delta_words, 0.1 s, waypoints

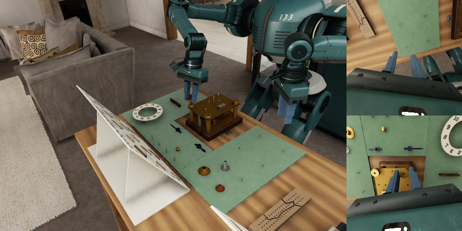R 17 489 828, -15 98 -16, -73 0 69, 24. L 287 451 615, 0 100 0, -4 0 100, 34. Base. Camera 621, -6 56 83, 99 10 0

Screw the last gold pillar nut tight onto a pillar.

R right 42 up 6 away 32 ccw 13 close 23 L away 1 cw 1 B500499500
